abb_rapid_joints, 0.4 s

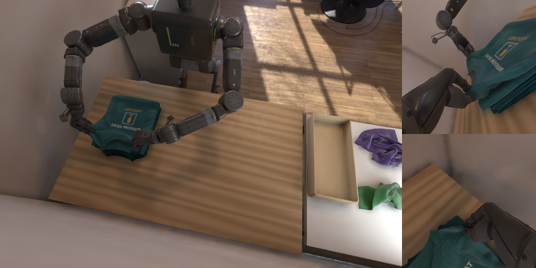R joints 75 56 -74 84 -115 81 -72, 562 -369 135, 15 45 -88, 28 -87 -41, 0, tips 15 40 125, 23 53 127, 2 49 126, -12 47 121, -28 49 109. L joints 69 14 -72 67 103 -41 -61, 567 -100 136, 26 -36 -90, 1 93 -37, 0, tips 16 -36 126, 21 -51 126, 9 -51 127, -13 -47 122, -28 -49 109. Torso joints 312. Base. Camera 840 287 1070, -39 -11 -92, -24 97 -1
T_ROB_R: MoveAbsJ [75.1,56.4,-73.6,84.3,-115.2,81.1,-71.9], vmax, fine, tool0;
T_ROB_R: g_MoveTo 0.0;
T_ROB_R: Set_thumb [15.5,39.9,124.6];
T_ROB_R: Set_index [22.7,53.0,126.5];
T_ROB_R: Set_middle [1.6,49.3,125.7];
T_ROB_R: Set_ring [-12.3,47.1,121.1];
T_ROB_R: Set_little [-28.0,48.6,109.3];
T_ROB_L: MoveAbsJ [69.1,14.4,-72.2,67.5,103.1,-41.0,-61.3], vmax, fine, tool0;
T_ROB_L: g_MoveTo 0.0;
T_ROB_L: Set_thumb [15.8,-36.3,125.6];
T_ROB_L: Set_index [21.0,-50.9,125.8];
T_ROB_L: Set_middle [8.6,-51.2,126.6];
T_ROB_L: Set_ring [-12.9,-46.9,122.1];
T_ROB_L: Set_little [-27.9,-49.0,109.2];
Set_torso [311.7];
Set_base [0.0,0.0,0.0];

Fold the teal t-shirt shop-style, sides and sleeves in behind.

T_ROB_R: MoveAbsJ [74.4,54.6,-72.8,78.3,-110.0,80.9,-76.9], vmax, fine, tool0;
T_ROB_R: Set_thumb [20.2,77.1,103.9];
T_ROB_R: Set_index [18.8,28.1,114.9];
T_ROB_R: Set_middle [4.7,38.8,119.8];
T_ROB_R: Set_ring [-12.4,47.2,121.2];
T_ROB_R: Set_little [-27.9,49.4,109.3];
T_ROB_L: MoveAbsJ [63.5,12.5,-65.0,61.5,111.3,-44.7,-74.2], vmax, fine, tool0;
T_ROB_L: Set_thumb [20.2,-77.4,104.2];
T_ROB_L: Set_index [18.6,-26.9,113.8];
T_ROB_L: Set_middle [4.7,-38.2,119.9];
T_ROB_L: Set_ring [-12.9,-47.2,122.0];
T_ROB_L: Set_little [-27.6,-49.8,109.2];
Set_base [-0.2,-0.1,0.0];
